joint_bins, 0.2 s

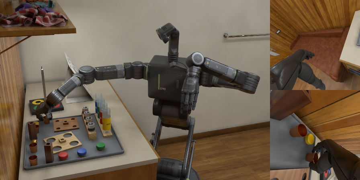R joints 95 62 -96 58 49 -97 63, 458 -664 861, -49 -11 -87, 22 -98 0, 33, tips 15 21 124, 24 68 126, 6 69 126, -10 40 66, -22 39 60. L joints 115 41 -74 107 77 -97 64, 499 148 1089, 0 0 -100, -100 0 0, 96, tips 15 12 123, 21 -106 124, 4 -106 125, -13 -107 122, -28 -104 102. Torso joints 210. Base. Camera 1733 282 1665, -88 -27 -38, -30 95 1

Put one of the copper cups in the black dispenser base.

128 128 128 128 128 128 128 46 129 135 127 127 128 127 127 125 127 129 128 126 128 128 126 128 128 128 128 128 128 128 255 128 128 128 128 128 128 128 128 128 128 128 128 128 128 128 128 128 128 128
